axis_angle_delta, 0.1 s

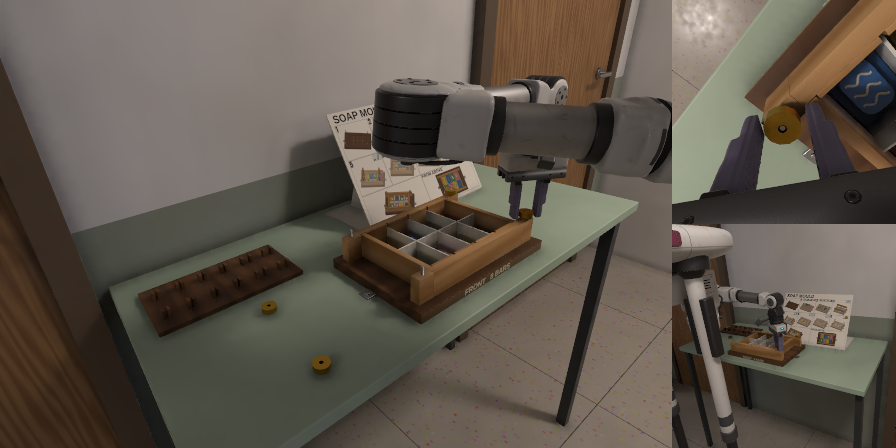R 535 -124 88, 0 -1 -100, 58 81 0, 35. Base. Camera 168 612 445, 73 -53 -44, -61 -79 -7

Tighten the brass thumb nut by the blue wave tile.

position: 0.0 0.0 0.0; rotation: -0.01 0.01 1.00 31.0
base: 0.0 0.0 0.0
